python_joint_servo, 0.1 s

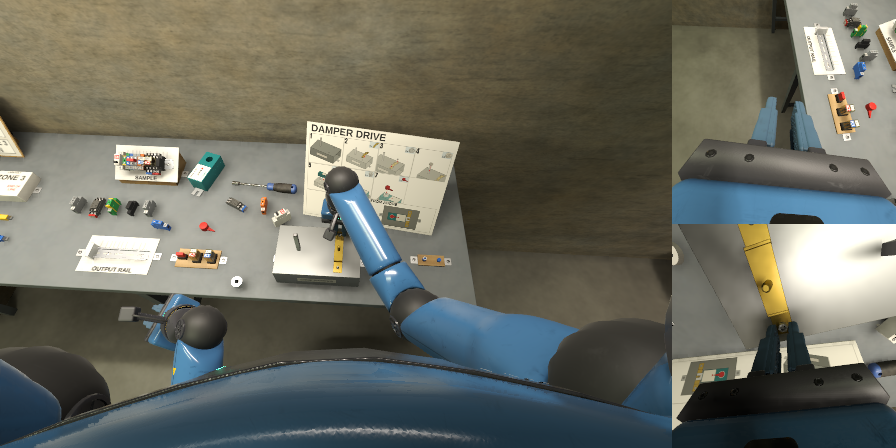R joints -23 18 81 0 -100 33, 510 -34 97, 0 0 -100, 18 98 0, 14. L joints 0 -38 138 -47 -82 -111, 260 376 204, 26 72 -64, 94 -34 -1, 22. Torso joints 832. Base. Camera 96 -3 881, 49 -2 -87, -4 -100 0
right.servo_j([-0.400, 0.319, 1.418, 0.000, -1.743, 0.582])
right.gripper.move(0.014)
left.servo_j([-0.002, -0.672, 2.415, -0.819, -1.430, -1.931])
left.gripper.move(0.022)
torso.move(0.832)
base.move(0.000, 0.000, 0.000)

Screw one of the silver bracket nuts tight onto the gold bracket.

right.servo_j([-0.407, 0.322, 1.414, 0.006, -1.739, 0.076])
